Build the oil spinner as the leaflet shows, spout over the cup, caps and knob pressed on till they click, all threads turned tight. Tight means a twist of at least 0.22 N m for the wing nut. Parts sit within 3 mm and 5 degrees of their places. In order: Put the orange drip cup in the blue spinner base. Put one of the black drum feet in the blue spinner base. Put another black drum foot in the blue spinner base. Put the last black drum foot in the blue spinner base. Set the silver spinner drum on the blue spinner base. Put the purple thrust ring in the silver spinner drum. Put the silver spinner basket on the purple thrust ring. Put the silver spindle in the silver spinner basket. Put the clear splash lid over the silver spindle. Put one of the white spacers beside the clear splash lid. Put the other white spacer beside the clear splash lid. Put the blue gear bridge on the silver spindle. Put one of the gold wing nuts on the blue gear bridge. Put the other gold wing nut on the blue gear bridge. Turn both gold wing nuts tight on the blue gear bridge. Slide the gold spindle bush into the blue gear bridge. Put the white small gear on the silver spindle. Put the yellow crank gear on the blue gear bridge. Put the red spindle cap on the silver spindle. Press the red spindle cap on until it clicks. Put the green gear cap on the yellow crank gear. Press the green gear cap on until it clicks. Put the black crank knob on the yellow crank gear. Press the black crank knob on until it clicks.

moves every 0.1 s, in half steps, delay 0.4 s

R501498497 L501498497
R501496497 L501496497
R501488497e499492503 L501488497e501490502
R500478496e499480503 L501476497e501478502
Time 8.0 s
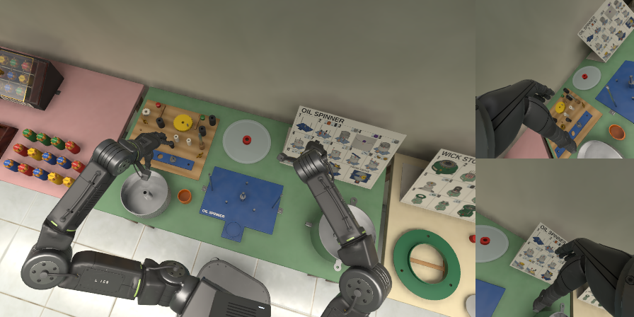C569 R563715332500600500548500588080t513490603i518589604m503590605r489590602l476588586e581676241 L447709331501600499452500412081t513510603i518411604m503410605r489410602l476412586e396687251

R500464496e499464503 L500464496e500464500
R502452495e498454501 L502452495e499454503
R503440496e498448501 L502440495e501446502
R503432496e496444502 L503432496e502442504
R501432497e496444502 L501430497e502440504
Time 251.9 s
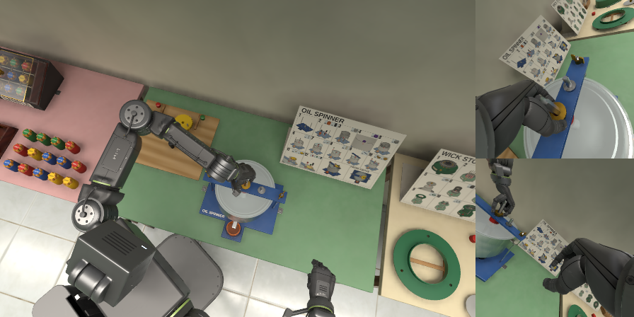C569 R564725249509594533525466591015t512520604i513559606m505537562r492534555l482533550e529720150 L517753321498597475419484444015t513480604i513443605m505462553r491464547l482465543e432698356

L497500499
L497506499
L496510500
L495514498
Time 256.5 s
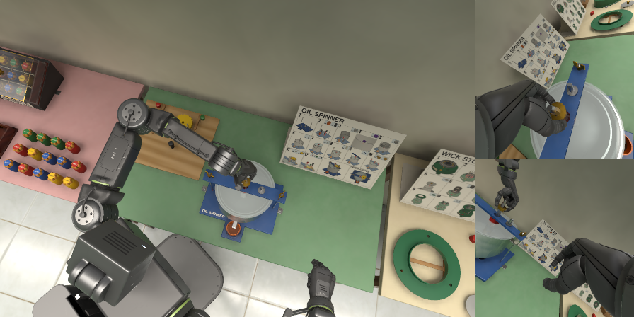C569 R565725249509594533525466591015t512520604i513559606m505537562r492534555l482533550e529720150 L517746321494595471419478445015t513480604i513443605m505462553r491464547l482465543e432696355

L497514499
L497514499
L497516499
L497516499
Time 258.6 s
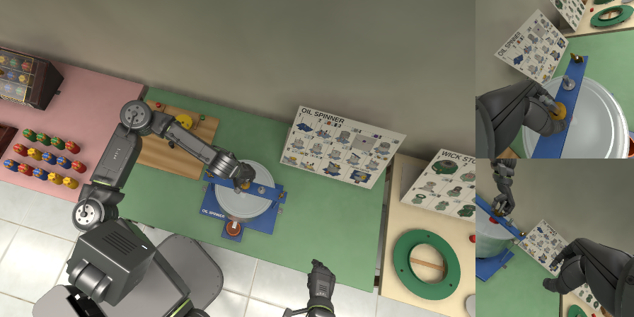C569 R564725249509594533525466591015t512520604i513559606m505537562r492534555l482533550e529720150 L517753321494595471419478445015t513480604i513443605m505462553r491464547l482465543e433699356

hold
hold
hold
hold
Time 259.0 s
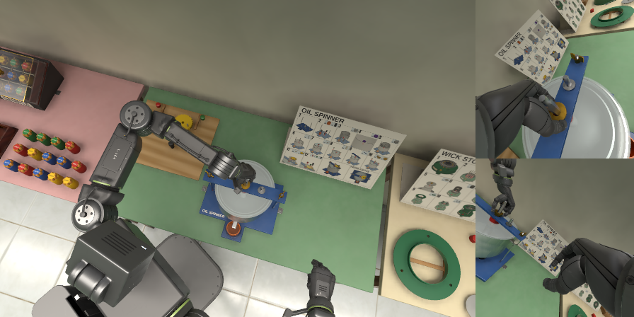C569 R564725249509594533525466591015t512520604i513559606m505537562r492534555l482533550e529720150 L517753321495596471419479445015t513480604i513444604m505462553r491464547l482465543e433700356

hold
L496492500
L496484500
L496478500
L496476500
hold
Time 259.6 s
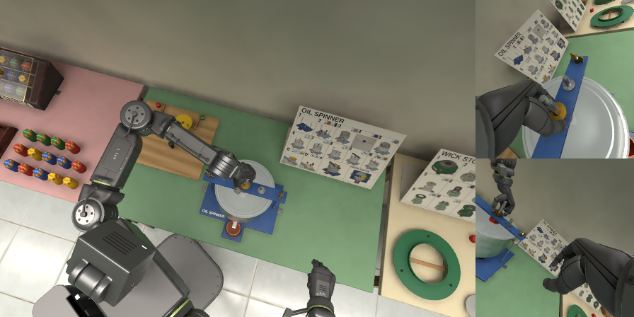C569 R565725249509594533525466591015t512520604i513559606m505537562r492534555l482533550e529720150 L517753320495596471419479445015t513480604i513443605m505462553r491464547l482465543e433699356

hold
hold
hold
hold
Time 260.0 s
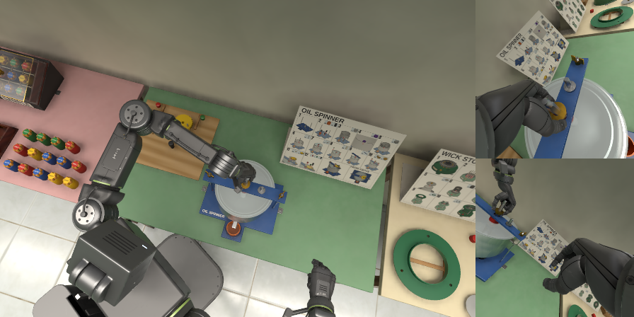C569 R565725249509594533525466591015t512520604i513559606m505537562r492534555l482533550e529720150 L517750321494596471419479445015t513480604i513443605m505462553r491464547l482465543e432698356

L498498501495500498500
L498498501491500496500
L498502501
L496508502
L496514502
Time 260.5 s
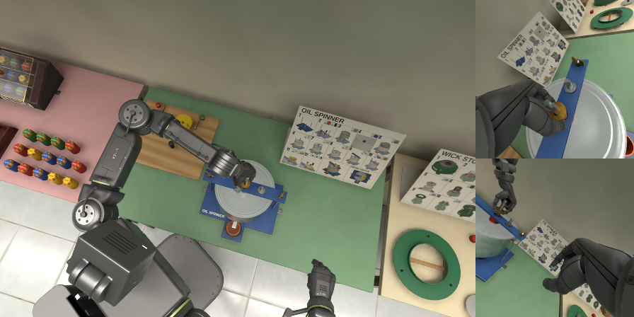C569 R565725249509594533525466591015t512520604i513559606m505537562r492534555l482533550e529720150 L517750321495595470419478445015t513480604i513443605m505462553r491464547l482465543e432698356

L496514500
L497514499
L497514499
L497514499
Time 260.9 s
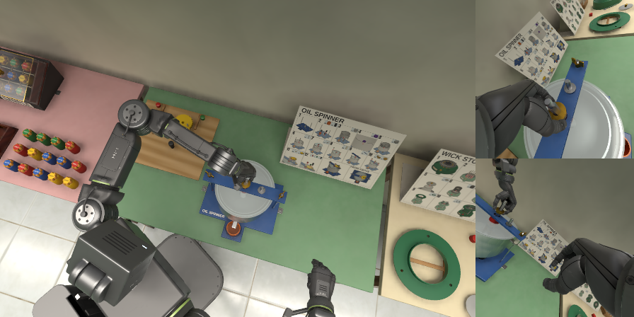C569 R565725249509594533525466591015t512520604i513559606m505537562r492534555l482533550e529720150 L517751321496594467419478446015t513480604i513443605m505462553r491464547l482465543e431700356

L496514500
L496514500
L496498500
hold
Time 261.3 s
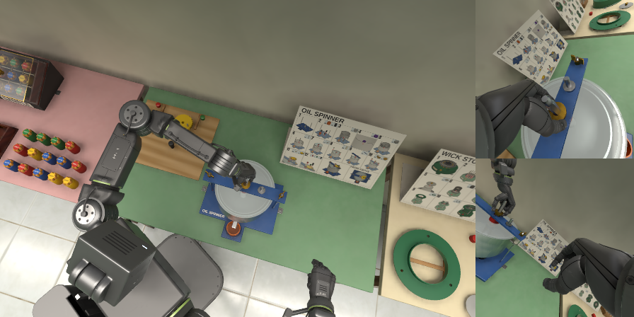C569 R565725249509594533525466591015t512520604i513559606m505537562r492534555l482533550e529720150 L517753321496594467419478446015t513480604i513443605m505462553r491464547l482465543e431701356

hold
hold
hold
hold
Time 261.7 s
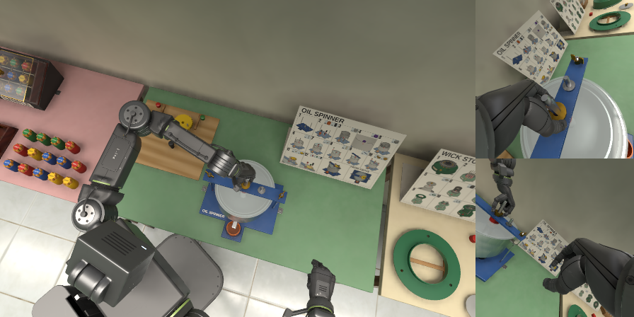C569 R565725249509594533525466591015t512520604i513559606m505537562r492534555l482533550e529720150 L517753321496594467419478446015t513480604i513443605m505462553r491464547l482465543e431701357

L498502501
L498506501t502486497i501512497
L496510502499500498500
L496514502
L498500501500500500500
L496498500t501484496i501509498
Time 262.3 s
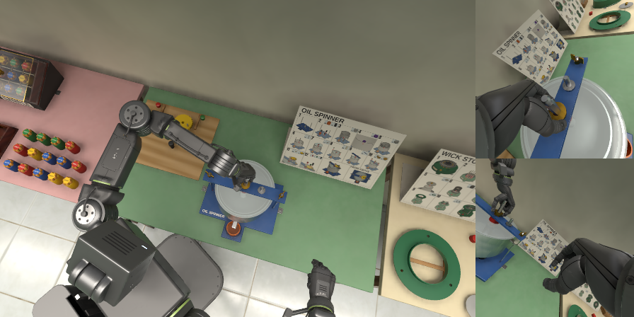C569 R564725249509594533525466591015t512520604i513559606m505537562r492534555l482533550e529720150 L517753321496594467419478446015t513480604i513443605m505462553r491464547l482465543e431701356

hold
hold
hold
hold
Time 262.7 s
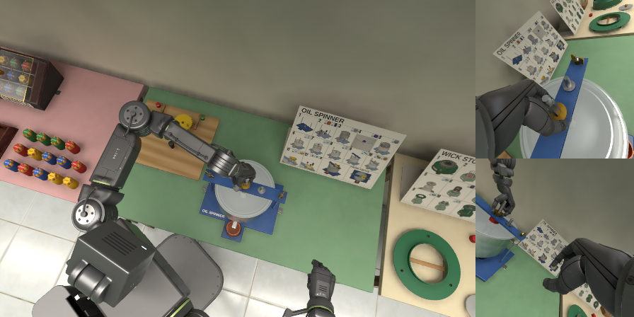C569 R564725249509594533525466591015t512520604i513559606m505537562r492534555l482533550e529720150 L517753321497594467419479446015t514481604i513444604m505462553r491464547l482465543e431702357

Lt501485496
Lt500493499i501505499
Lt500501500i500501500
Lt500501500i500499500
Lt500501500i500498500
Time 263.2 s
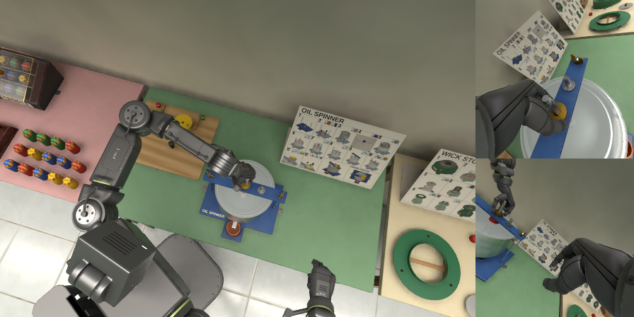C569 R565725249509594533525466591015t512520604i513559606m505537562r492534555l482533550e529720150 L517753321497594467419478446015t514480604i512444605m505462553r491464547l482465543e431702357

Lt500501500i500497500
Lt500502499i499495500
Lt500505500i500490501m500501504r500501503l500501503
Lt499506500i499488501m500502506
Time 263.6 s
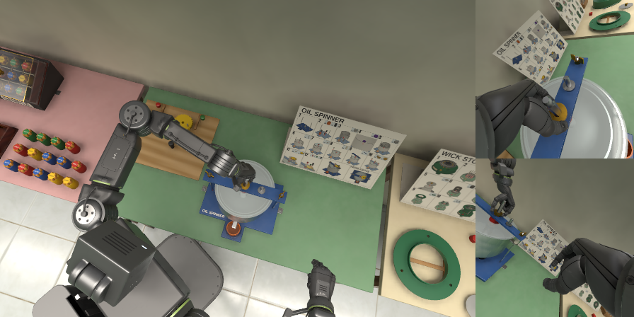C569 R565725249509594533525466591015t512520604i513559606m505537562r492534555l482533550e529720150 L517753321496594467419478446018t514483605i513444605m505462553r491464547l482465543e431702357

L498498501t499503500i499486501m500501507r500502504l501502503
Li499487501m500500505r500501504l501502503
Li500488500m500500504r500501504
Li500489500r500500504l500501502
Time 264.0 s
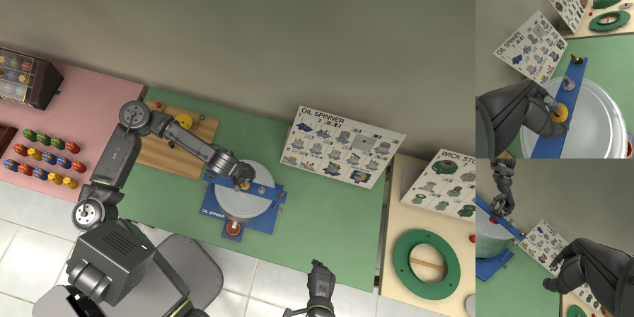C569 R564725249509594533525466591015t512520604i513559606m505537562r492534555l482533550e529720150 L517753321497594467419478446023t513488604i513440605m505463556r492465549l482466545e431701357

Lr500500502
L497502499l500500501
Lr500500501
L497500499
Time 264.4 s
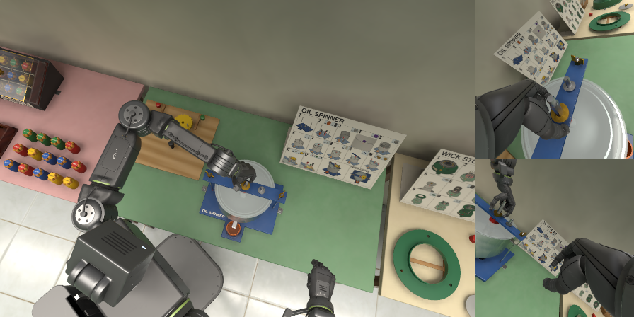C569 R564725249509594533525466591015t512520604i513559606m505537562r492534555l482533550e529720150 L517752321497594467419479446028t513488604i513433605m505464562r492466554l482468548e431701357

L496490502i500497500l500499501
L495474503503498501500
L495460503510492501500i500504500
L496454497522486502500i500506500e518450483
L498458492530480502500i500506500e529428470
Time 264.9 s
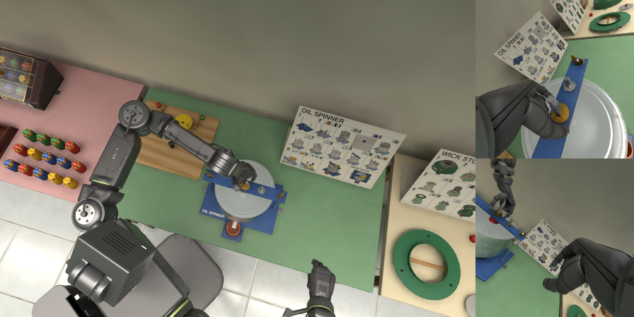C569 R565725249509594533525466591015t512520604i513559606m505537562r492534555l482533550e530720150 L517752321497594467419479446030t513489604i513428605m505464562r492466555l482468549e431701357

L499464489537476500500i500504500e537414459
L498472488538474502500e543410449
L499474487539474501500e547410440
L498478488538476502500e549416435
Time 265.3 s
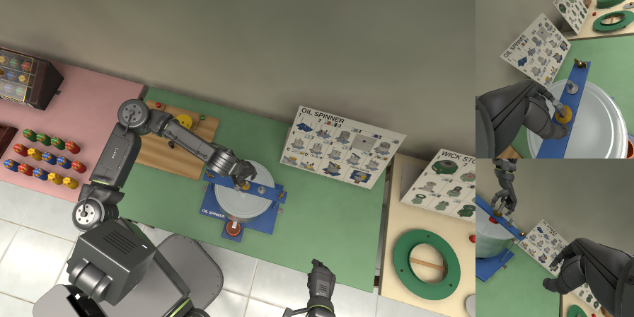C569 R564725249509594533525466591015t512520604i513559606m505537562r492534555l482533550e529720150 L517747321497596473422481441029t513489604i513430605m505464562r492466556l482467550e433695355

L499480489535476501500e546420429
L498486492526482502500e536440441
Le522462461
L497494499
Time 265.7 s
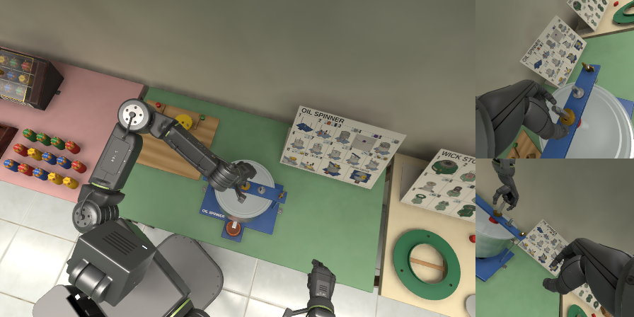C569 R565725249509594533525466591015t512520604i513559606m505537562r492534555l482533550e529720150 L517743320499600493431494428028t513489604i513433605m505464562r492466556l482467550e439681346

hold
L496498500502500499500
hold
hold
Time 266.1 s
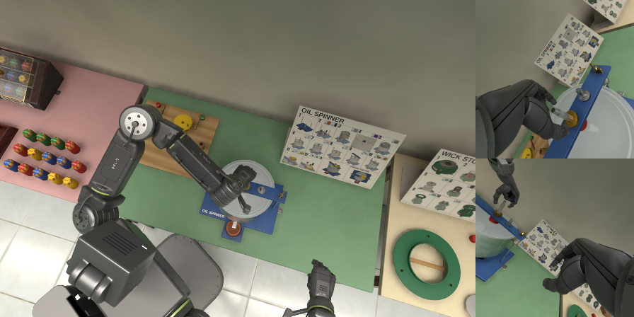C569 R565725249509594533525466591015t512520604i513559606m505537562r492534555l482533550e530720150 L517741319498600507438504422027t513489604i513433605m505464562r492466556l482467550e444673339

hold
L498502496503500501500t500497500i500503500
L500504496t500495500i500505500e512490484
L499506494505500502500e513484477
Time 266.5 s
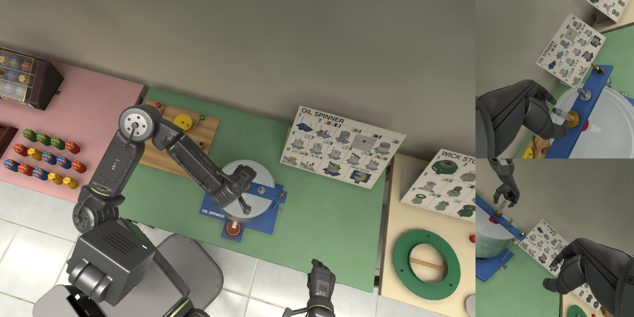C569 R565725249509594533525466591015t512520604i513559606m505537562r492534555l482533550e529720150 L517740319498600508438505422027t513489604i513433605m505464562r492466556l482467550e444672338

L499504494505500502500t500496500i500504500e512480475
L497502495t500496500i500504500
Li500504500
Lt500497500i500504500
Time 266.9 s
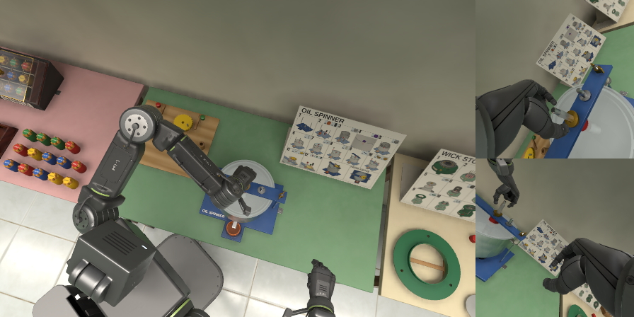C569 R565725249509594533525466591015t512520604i513559606m505537562r492534555l482533550e529720150 L517741319498600509438506422024t513486604i513436605m505464562r492466556l482467550e444672337

Lt500496500i500504500
Li500504500
Lt500496500i500504500
Lt500496500i500504500
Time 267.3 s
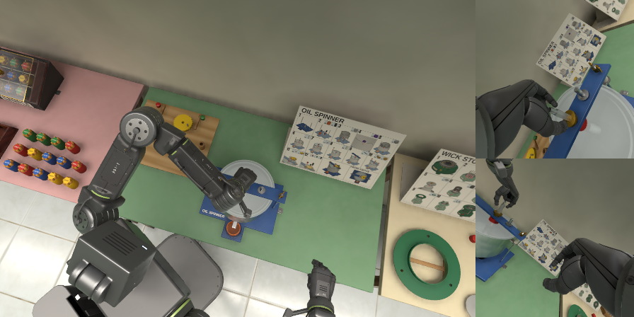C569 R565725249509594533525466591015t512520604i513559606m505537562r492534555l482533550e529720150 L518741318497599511438507422016t513481604i513441605m505464562r492466556l482467550e446669334

Lt500496500i500504500
Lt500496500i500504500
Lt500496500i501505500
Lt500496500i501505500
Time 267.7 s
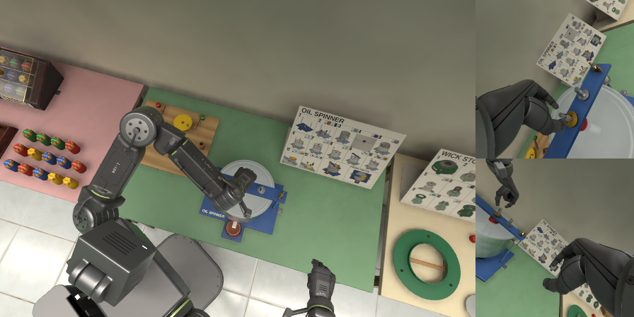C569 R565725249509594533525466591015t512520604i513559606m505537562r492534555l482533550e529720150 L518741318497599511438507422010t513478604i513445605m505464562r492466556l482467550e446669334

Lt500496500i501505500
Lt499496500i500505500
Lt499496500i500505500
Lt500501500i500501500
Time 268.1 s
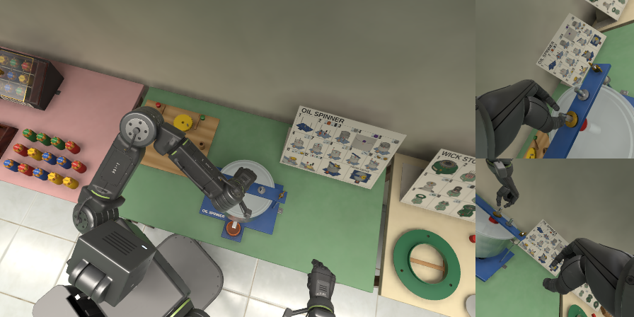C569 R565725249509594533525466591015t512520604i513559606m505537562r492534555l482533550e529720150 L518741318497599511438507422003t513473604i513450605m505464562r492466556l482467550e446669334

L496492500t500508500i499490500e499492494
L496482500i499489499e494484489
L497480499i499490499e493482488
L497486499
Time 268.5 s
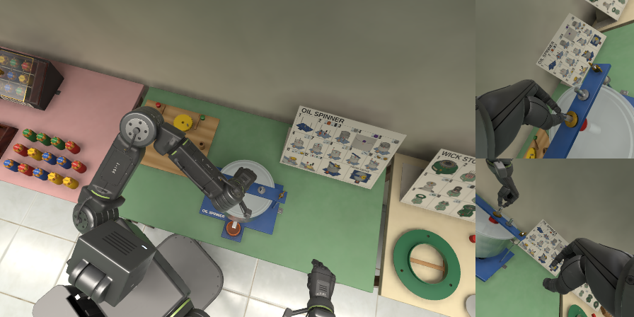C569 R565725249509594533525466591015t512520604i513559606m505537562r492534555l482533550e529720150 L518741318497599511438507422000t512469604i514455606m505464562r492466556l482467550e446669334

hold
hold
hold
hold
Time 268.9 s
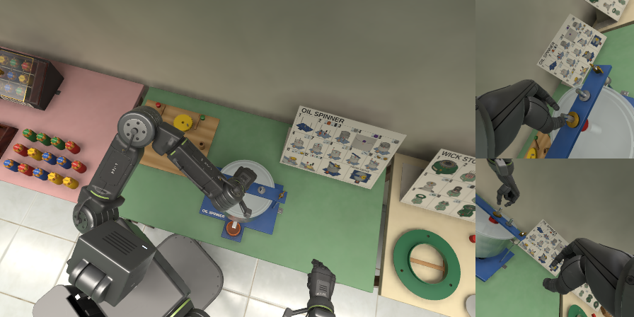C569 R565725249509594533525466591015t512520604i513559606m505537562r492534555l482533550e529720150 L518739318497599511438507422009t512476604i513446605m505464562r492466556l482467550e445667333

Lt500501500i500498500
Lt500506501i500492502m499499507
Lt500517502i502481502m499495523
Lt500527500i505473500m498468540
Lt500528498i505476498m501456536
Li502484497m501453520
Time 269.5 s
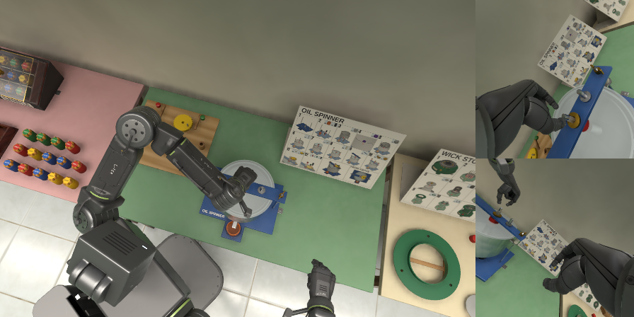C569 R565725249509594533525466591015t512520604i513559606m505537562r492534555l482533550e530720150 L518739318497599511438507422012t512478605i513442606m505464564r492466556l482467550e445667333

Li503493498m500473503
Lm500486499
Lm500495499
hold
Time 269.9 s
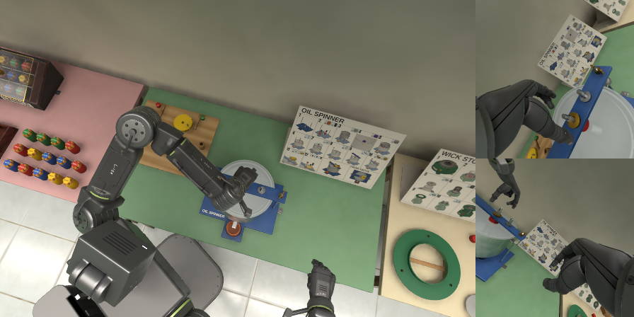C569 R565725249509594533525466591015t512520604i513559606m505537562r492534555l482533550e530720150 L518739318497599511438507422076t512507604i518413605m505424606r492466556l482467550e445667333

hold
hold
hold
hold
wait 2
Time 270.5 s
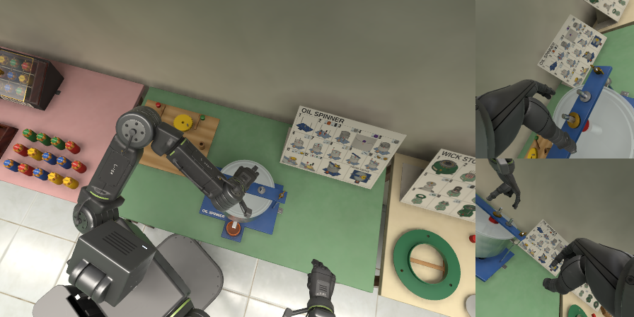C569 R565725249509594533525466591015t512520604i513559606m505537562r492534555l482533550e530720150 L518739318497599511438507422081t512510603i520411604m505411605r492466556l482467550e445667333

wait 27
L481502515t500494501i500504501m500502500e487488501
L461508533t500489501i500510501m500507500e468480504
L433514557501498502500t500485501i500514501m500512500e443480520
L412516576501496502500t500488500i500512500m500512500e421490539
L396520589500494504500t500495500i500504500m500511500e404502550
L391522596t500497500i500504500m500505500e393516559
L387524598500494504500t500497500i500501500m501500500e383530562
L387524598500494504500t500498500i500502500m500502500e377538558
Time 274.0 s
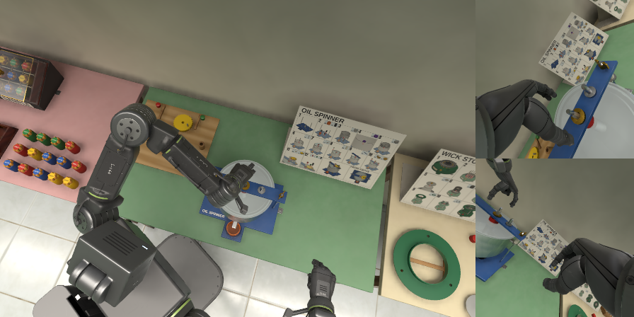C569 R565725249509594533525466591015t512520604i513559606m505537562r492534555l482533550e529720150 L513740322497599511438507422069t513500605i520421606m505417605r492466556l482467550e440665334

L386526596500494504500i500501500e373542547
L386526596500494504500e369550540
L388528596e363564534
L389532597500496504500e359594534
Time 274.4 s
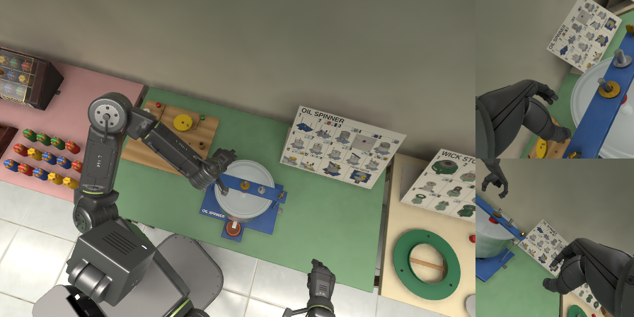C569 R565725249509594533525466591015t512520604i513559606m505537562r492534555l482533550e529720150 L495744339495599511440506420054t513493604i520427605m506426605r492466556l482467550e419668345

L389536597502496504500e355620527
L389542597502494504500e362640514
L390546595502492504500e368640497
L390550595501492506500e380634481
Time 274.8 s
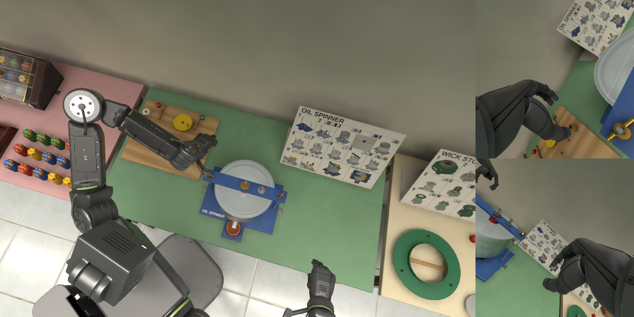C569 R565725249509594533525466590015t512520604i513559606m505537562r492534555l482533550e529720150 L478748355493599511442505419052t513493604i520428605m505428605r492466556l482467550e397677352

L392554594e393616467
L392558594501494506500e410592460
L392562591503494505500
L396566589502494504500
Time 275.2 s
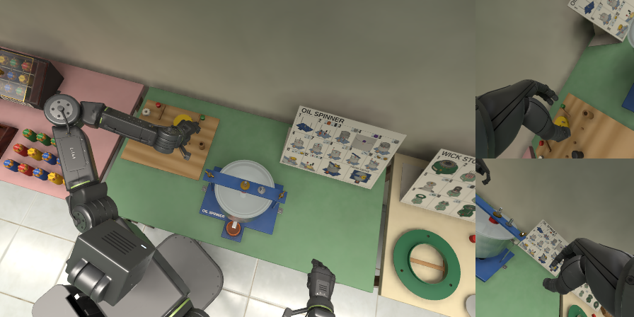C569 R564725249509594533525466591015t512520604i513559606m505537562r492534555l482533550e529720150 L463754368491599510444504418052t513493604i520428605m505428605r492466556l482467550e380694354

L398568588502494504500
L399570587502494504500
L399570587502494504500
L401572586502496504500
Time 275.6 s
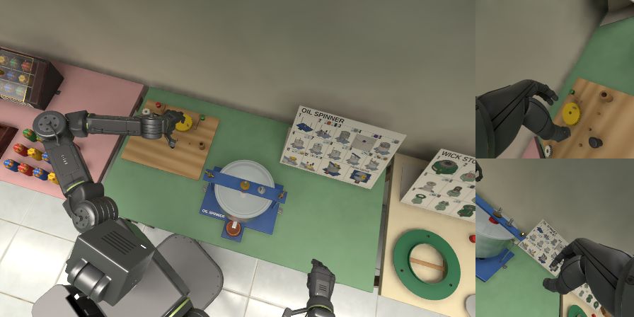C569 R564725249509594533525466591015t512520604i513559606m505537562r492534555l482533550e530720150 L444764385488599510446502416052t513493604i520428605m505428605r492466556l482467550e361712347

L400572584500496504500
L401572586500496504500
L403572585500494504500
L405570584
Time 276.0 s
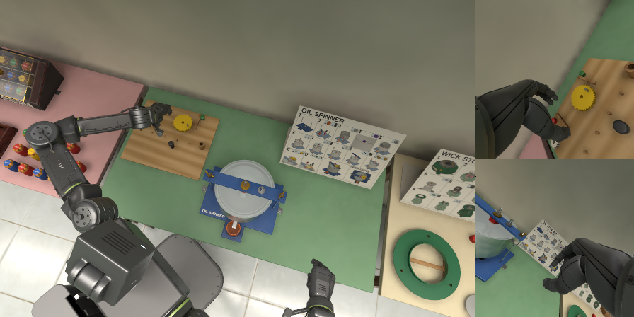C569 R564725249509594533525466591015t512520604i513559606m505537562r492534555l482533550e530720150 L429776399486599510449501414052t513493604i520428605m505428605r492466556l482467550e356717342

L419566572502496504500
L434562559
L458560536
L480556518501498502500
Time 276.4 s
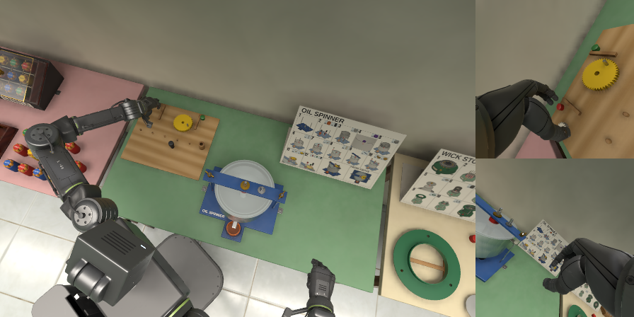C569 R564725250509594533525466591015t512520604i513559606m505537562r492534555l482533550e530720150 L413787413484598509451500413052t513493604i520428605m505428605r492466556l482467550e357717343

L494540506e524508514
Le513506507
L499508498502498499500
hold
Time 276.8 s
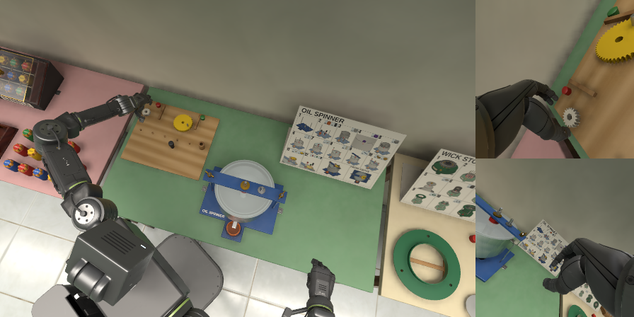C569 R564725250509594533525466591015t512520604i513559606m505537562r492534555l482533550e530720150 L403798423482598509452500412052t513493604i520428605m505428605r492466556l482467550e361717347

hold
L502498499500500500500
hold
hold
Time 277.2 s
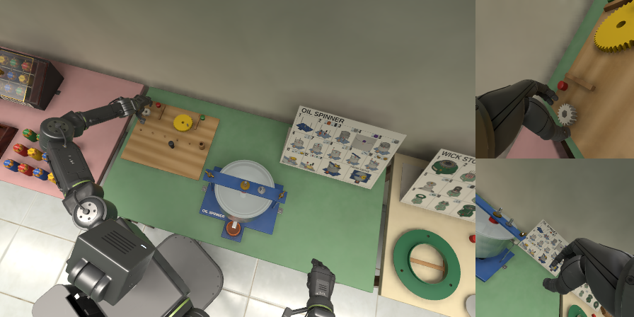C569 R564725250509594533525466591015t512520604i513559606m505537562r492534555l482533550e530720150 L402802423482598510453500412052t513493604i520428605m505428605r492466556l482467550e363718348

L499498498
L499504498t500495500i500505500m500505500
L498518496
L499526498i500505500m500505500
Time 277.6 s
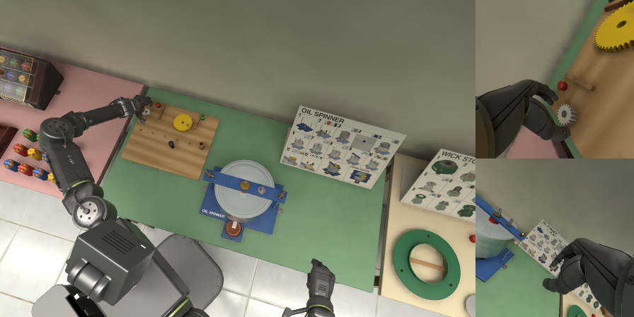C569 R564725250509594533525466591015t512520604i513559606m505537562r492534555l482533550e530720150 L403802423482598510453500412052t513493604i520428605m505428605r492466556l482467550e363718348

L499526498t500496500i500505500m500505500
L499518498t500496500i500505500m500505500
L499510498t500496500i500505500m500505500
Lt500496500i500506500m500505500
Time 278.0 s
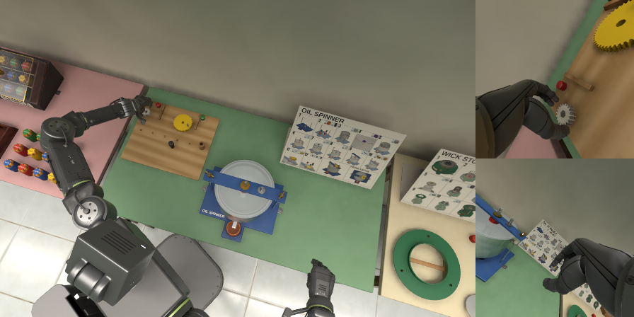C569 R564725249509594533525466591015t512520604i513559606m505537562r492534555l482533550e530720150 L402803423482598510453500412044t513489604i520432605m505433605r492466556l482467550e363718348

Lt500496500i500506500m500505500
Lt500496500i500506500m500505500
Lt500501500i500501500m500505500
Lt500496499i499503499m500502499
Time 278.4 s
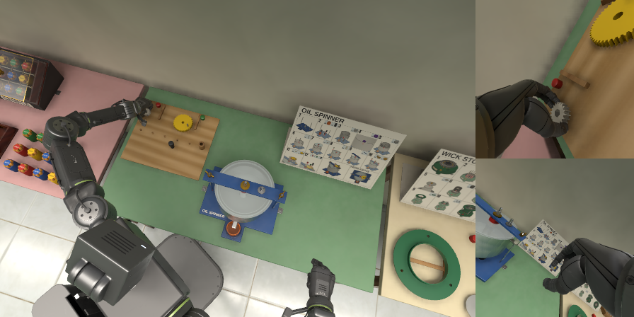C569 R564725250509594533525466591015t512520604i513559606m505537562r492534555l482533550e530720150 L402807423482598510453500412033t513484604i520439606m505439605r492466556l482467550e365719349

Lt501489498i499505498m500503498r500500498l501500498
Lt501482496i499507498m500505497
Lr500500497
L501498497i499508498m500507498l501500498
L501496497t501487498i499507499m500506499r500500498
